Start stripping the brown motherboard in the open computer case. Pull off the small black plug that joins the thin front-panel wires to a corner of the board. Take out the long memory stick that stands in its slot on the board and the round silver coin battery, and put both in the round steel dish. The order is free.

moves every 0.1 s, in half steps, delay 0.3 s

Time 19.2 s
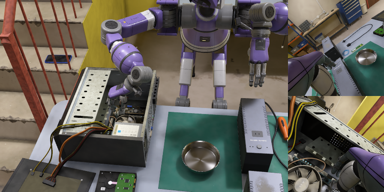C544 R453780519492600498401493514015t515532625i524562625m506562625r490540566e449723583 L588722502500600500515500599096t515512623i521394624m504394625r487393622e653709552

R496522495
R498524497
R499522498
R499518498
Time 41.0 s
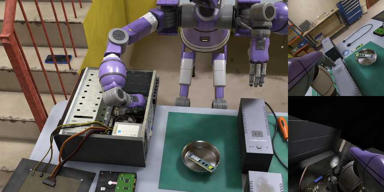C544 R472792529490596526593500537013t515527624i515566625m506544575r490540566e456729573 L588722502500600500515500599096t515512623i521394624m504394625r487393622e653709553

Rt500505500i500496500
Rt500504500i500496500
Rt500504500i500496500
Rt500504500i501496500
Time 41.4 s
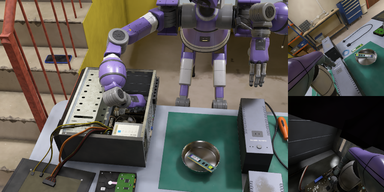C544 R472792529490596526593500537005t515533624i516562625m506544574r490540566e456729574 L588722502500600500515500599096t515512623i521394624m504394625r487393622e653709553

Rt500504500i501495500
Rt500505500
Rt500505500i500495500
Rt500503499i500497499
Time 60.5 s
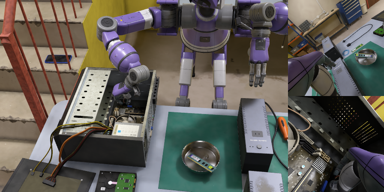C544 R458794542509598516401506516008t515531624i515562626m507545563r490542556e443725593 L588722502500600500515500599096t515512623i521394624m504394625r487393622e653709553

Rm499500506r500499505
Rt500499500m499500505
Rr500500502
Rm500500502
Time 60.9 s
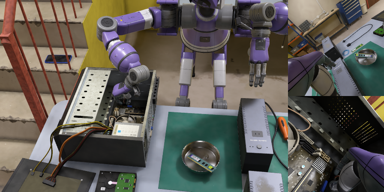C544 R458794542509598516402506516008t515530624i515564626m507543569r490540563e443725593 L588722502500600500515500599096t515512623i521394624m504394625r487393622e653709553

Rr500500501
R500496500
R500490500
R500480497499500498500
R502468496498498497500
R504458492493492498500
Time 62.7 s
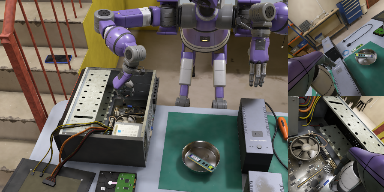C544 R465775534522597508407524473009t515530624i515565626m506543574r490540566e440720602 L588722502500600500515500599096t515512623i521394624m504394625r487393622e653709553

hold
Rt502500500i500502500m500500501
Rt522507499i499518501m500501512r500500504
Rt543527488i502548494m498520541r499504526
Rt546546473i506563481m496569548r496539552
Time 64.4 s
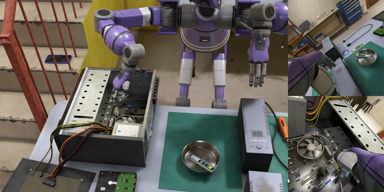C544 R466774533524597509409526468000t540584593i529614619m505540581r489540586e440720603 L588722502500600500515500599096t515512623i521394624m504394625r487393622e653709553

R500500500500498497500t501497501
R506500501502496496500t500498500r500501497
R511502504504492495500
R520502507504484492500
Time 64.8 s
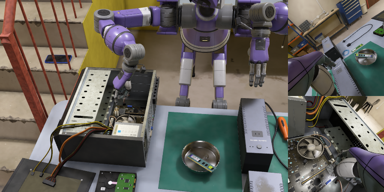C544 R466774533524597509409526468000t533579594i529610621m505540565r490537561e440720603 L588722502500600500515500599096t515512623i521394624m504394625r487393622e653709553

R529504511507478487500
R535504513511474484500
R541506514511470481500e502496499
R544508514509470483500
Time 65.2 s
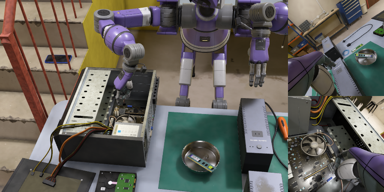C544 R468774534527595512412530463000t533578594i529610621m505540564r490537559e440721603 L588722502500600500515500599096t515512623i521394624m504394625r487393622e653709553

R545512513508474484500
R545520509507480487500
R540528507507484490500
R534532504504490495500
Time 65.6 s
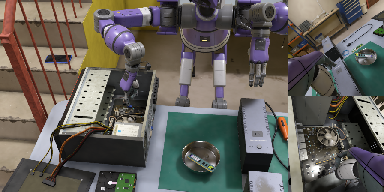C544 R478775538535590526427544448000t533578594i529610621m505540564r490537559e440721603 L588722502500600500515500599096t515512623i521394624m504394625r487393622e653709553

R525530503500496497500
R514522502
R506516501
R500514500
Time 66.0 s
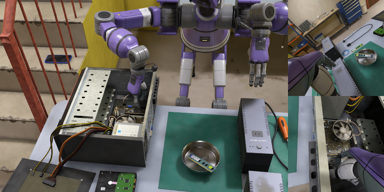C544 R485781539537587533435550443000t533578594i529610621m505540564r490537559e441722600 L588722502500600500515500599096t515512623i521394624m504394625r487393622e653709553

R496514501
R493508500
R490502500
R490500500
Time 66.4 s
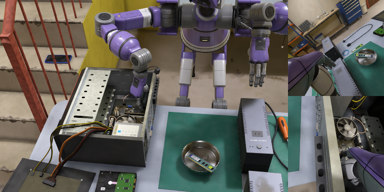C544 R487784539538587533435550443000t533578594i529610621m505540564r490537559e441723600 L588722502500600500515500599096t515512623i521394624m504394625r487393622e653709553

R491500502
R491498502
R491498502
R493498500i498500500
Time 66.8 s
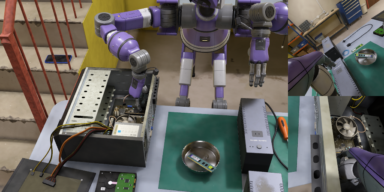C544 R485785539538587533435550443000t533578594i530610621m505540564r490537559e440724601 L588722502500600500515500599096t515512623i521394624m504394625r487393622e653709553

R496496501
R498490501
R498484501i498500501
R496482501i498501500
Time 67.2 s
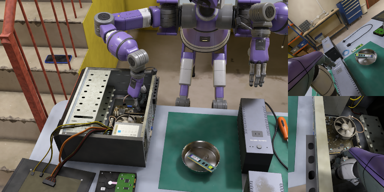C544 R484785539538587533435550442000t533578594i530609621m505540564r490537559e440724602 L588722502500600500515500599096t515512623i521394624m504394625r487393622e653709553

R487482500500502503500i500501500
R469482499495504506500i501500500
R449484499491506512500e494494528
R433494501488508514500
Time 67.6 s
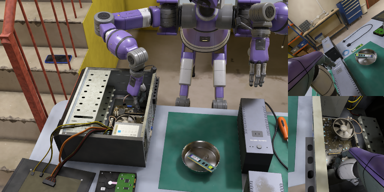C544 R483782540538587533435550443000t533578594i528610622m505540564r490537559e440723602 L588722502500600500515500599096t515512623i521394624m504394625r487393622e653709553

R428504502488510514500
R437514503490508513500
R453518501493506510500
R473518501
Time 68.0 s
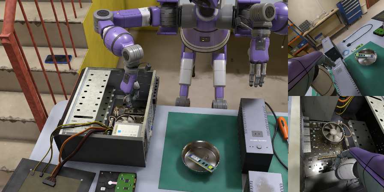C544 R471779539532591525429541443000t533578594i529610622m505540564r490537559e437724610 L588722502500600500515500599096t515512623i521394624m504394625r487393622e653709553

R487514500
R496512498
R499510496
R500508490
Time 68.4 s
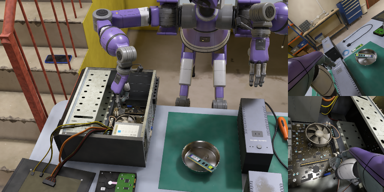C544 R463783539528594520425535444000t533578594i529610622m505540564r490537559e437726613 L588722502500600500515500599096t515512623i521394624m504394625r487393622e653709553

R499502488
R499498488
R499496488
R499496488i502503499
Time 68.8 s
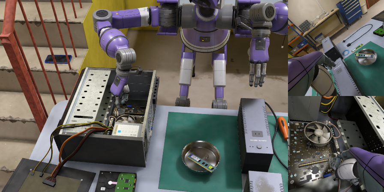C544 R462785538528594521425535444000t533578594i528609622m505540564r490537559e437726611 L588722502500600500515500599096t515512623i521394624m504394625r487393622e653709553

R500498490i502503498
R498498491
R500494493
R500490497i501501500
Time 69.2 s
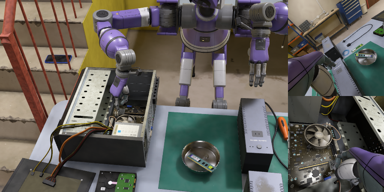C544 R462784536528594521424534444000t533578594i529610622m505540564r490537559e437726610 L588722502500600500515500599096t515512623i521394624m504394625r487393622e653709553

R500488503
R499492506i500502500
hold
hold
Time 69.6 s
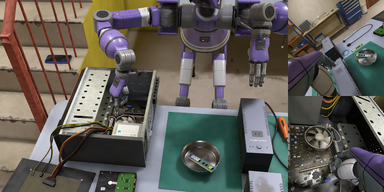C544 R462783535528594520425534444000t533578594i529609621m505540564r490537559e437725609 L588722502500600500515500599096t515512623i521394624m504394625r487393622e653709553

hold
R502492496i500499500
R505484491498500501500
R507474477497498502500
R508468461492496503500e510476474
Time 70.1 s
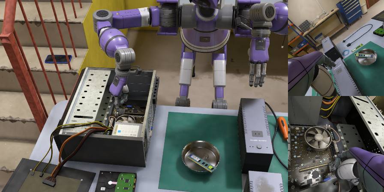C544 R462782536528594521425534444000t533578594i529610621m505540564r490537559e437725610 L588722502500600500515500599096t515512623i521394624m504394625r487393622e653709553

R506466435485494507500e513474465
R501474419480492507500
R490492405476488508500
R478510403475486507500
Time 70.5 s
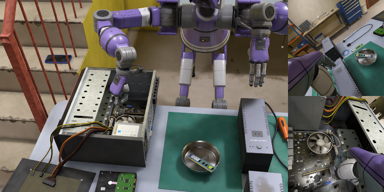C544 R463776530526595517425531442000t533578594i529609621m505540564r490537559e439721604 L588722502500600500515500599096t515512623i521394624m504394625r487393622e653709553

R470528412475486504500
R467540424478488501500
R467546437484490499500
R471546449489492499500e509516478
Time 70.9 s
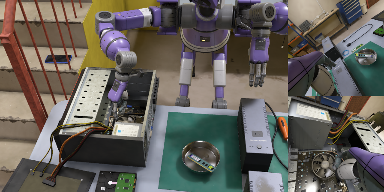C544 R460775510520598504429517432000t533578594i529609621m505540564r490537559e442722596 L588722502500600500515500599096t515512623i521394624m504394625r487393622e653709553

R479538463493494498500e508510484
R485530471496496498500i500501500
R493520480497498500500
R499516488
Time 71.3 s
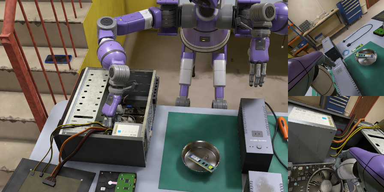C544 R455783499520598497434512426000t533578594i529609621m505540564r490537559e444725592 L588722502500600500515500599096t515512623i521394624m504394625r487393622e653709553

R500512497
R501514502
R500512507
R502508509i500499500
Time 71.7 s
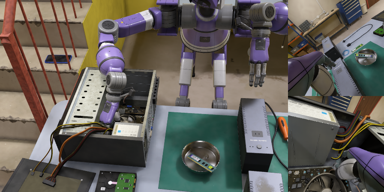C544 R453788494521598495435510424000t533578594i529610621m505540564r490537559e445727589 L588722502500600500515500599096t515512623i521394624m504394625r487393622e653709553

R503502510
R501498512
R501496512
R501496512t500500501
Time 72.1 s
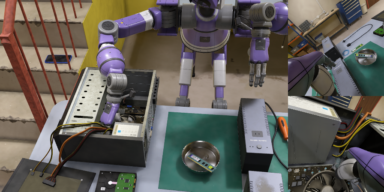C544 R453790495521598495435510424000t533578594i529610621m505540564r490537559e444728590 L588722502500600500515500599096t515512623i521394624m504394625r487393622e653709553

R502496509i499498501
R500496507
R501498504
R500498503i500499500
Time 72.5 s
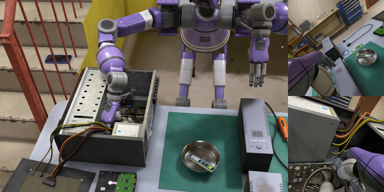C544 R454789498521598495435510424000t533578594i529610621m505540564r490537559e443727592 L588722502500600500515500599096t515512623i521394624m504394625r487393622e653709553

R499496498
R498492494
R499488496
R500484500
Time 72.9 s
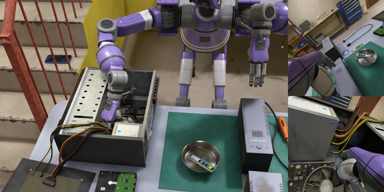C544 R454789498521598495435510424000t533578594i529611621m505540564r490537559e443727593 L588722502500600500515500599096t515512623i521394624m504394625r487393622e653709553

R501488502
hold
hold
R502494503
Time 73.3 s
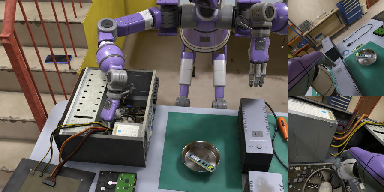C544 R454786498521598495435510424000t533578594i529609621m505540564r490537559e443727593 L588722502500600500515500599096t515512623i521394624m504394625r487393622e653709553

R505488509
R511474517501504502500
R520462523504506502500
R529442528507508502500e499470508 Le500500500
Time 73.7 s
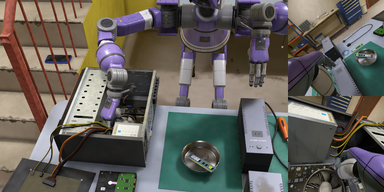C544 R454785499521598495435510425000t533578594i529609621m505540564r490537559e443726593 L588722502500600500515500599096t515512623i521394624m504394625r487393622e653709553

R535428536508508504500e502462509
R533416540511506504500
R529408541512506503500
R523402540516502501500e506472501
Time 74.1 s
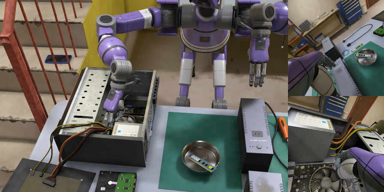C544 R459774504519598497431511428000t533578594i529609621m505540564r490537559e443721595 L588722502500600500515500599096t515512623i521394624m504394625r487393622e653709553

R516402538516500501500e506482495
R513400540516498501500e508482491
R512402541514496502500e509474495
R509414538511496501500e508468501
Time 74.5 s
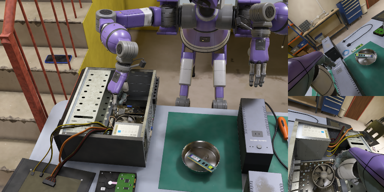C544 R464755513517598505429516431000t533578594i529609621m505540564r490537559e443716596 L588722502500600500515500599096t515512623i521394624m504394625r487393622e653709553

R507426535508496501500
R502450526507496502500
R502468519
R502484509
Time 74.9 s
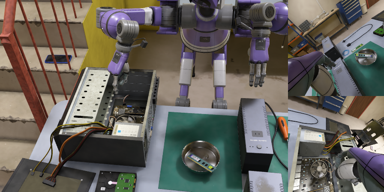C544 R466739520516598512430520431000t533578594i529609621m505540564r490537559e444712596 L588722502500600500515500599096t515512623i521394624m504394625r487393622e653709553

hold
hold
hold
R500500500t500498502m500500501
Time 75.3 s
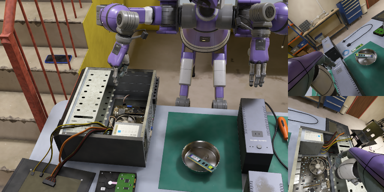C544 R466732524515598515431521431000t533578594i529609621m505540564r490537559e445709597 L588722502500600500515500599096t515512623i521394624m504394625r487393622e653709553

Rt499485515i498499501m500498511r500498505
Rt493453531i495498503m500510541r500499527
Rt488427527i493494503m499541556r499521555
Rt486431512i495497502m499565544r498557555
Rt488455499i497499501m499554519r498568531
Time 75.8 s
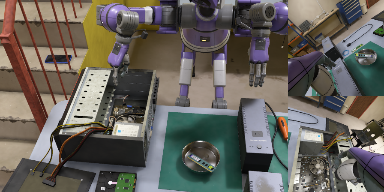C544 R466732524515598515431521431000t531561612i527609622m505538581r490534569e445709597 L588722502500600500515500599096t515512623i521394624m504394625r487393622e653709553

Rt493479496m499527502
Rm500509499r499519498
Rr500507498
Rm500502500r500503499
